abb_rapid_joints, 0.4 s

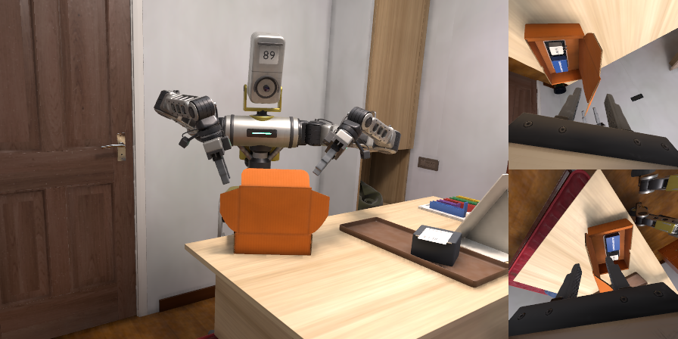R joints 115 24 -114 60 -46 80 -61, 560 -120 233, -1 34 -94, -100 -1 1, 45. L joints 89 54 -70 96 -74 67 -60, 526 157 261, 34 -62 -71, 90 -2 45, 43. Torso joints 419. Base. Camera 1758 -73 507, -98 3 -20, 2 100 4
T_ROB_R: MoveAbsJ [114.5,23.8,-114.5,60.0,-46.2,80.2,-60.7], vmax, fine, tool0;
T_ROB_R: g_MoveTo 44.9;
T_ROB_L: MoveAbsJ [88.7,53.9,-70.0,95.6,-73.8,66.7,-59.6], vmax, fine, tool0;
T_ROB_L: g_MoveTo 43.5;
Set_torso [418.7];
Set_base [0.0,0.0,0.0];

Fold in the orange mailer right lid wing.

T_ROB_R: MoveAbsJ [114.6,23.8,-114.5,60.2,-46.2,80.1,-60.7], vmax, fine, tool0;
T_ROB_L: MoveAbsJ [97.3,35.0,-78.6,64.9,-73.5,94.6,-56.0], vmax, fine, tool0;
